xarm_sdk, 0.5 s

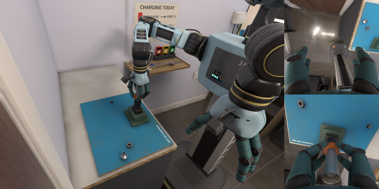R 400 -232 154, -1 0 -100, 10 -99 0, 18, tips 19 -17 130, 19 17 131, -19 17 130, -19 -17 131. L 457 175 303, 0 0 -100, 0 -100 0, 112, tips 19 66 131, 19 -66 131, -19 -66 131, -19 66 131. Base. Camera 729 237 586, -48 -64 -59, -83 55 7
right.set_servo_cartesian([399.8, -231.6, 154.0, -179.9, 0.3, 5.9])
right.set_gripper_position(138)
right.move_thumb(19.1, -17.3, 130.0)
right.move_index(18.6, 16.9, 130.9)
right.move_middle(-18.6, 16.5, 130.4)
right.move_ring(-18.6, -16.6, 130.8)
left.set_servo_cartesian([457.3, 175.3, 302.8, -180.0, 0.1, 0.1])
left.set_gripper_position(850)
left.move_thumb(18.6, 66.1, 131.0)
left.move_index(18.6, -66.1, 131.1)
left.move_middle(-18.6, -66.1, 131.1)
left.move_ring(-18.6, 66.1, 131.0)
base.move(0.0, 0.0, 0.0)

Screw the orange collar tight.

right.set_servo_cartesian([399.6, -231.2, 153.8, -180.1, 0.0, -62.9])
right.set_gripper_position(26)
right.move_thumb(18.9, -9.2, 127.1)
right.move_index(18.6, 1.7, 125.0)
right.move_middle(-18.6, 2.6, 125.0)
right.move_ring(-18.6, -0.9, 124.8)
left.set_servo_cartesian([457.4, 175.5, 302.7, -180.0, 0.1, 0.1])
base.move(-0.1, -0.1, 0.0)
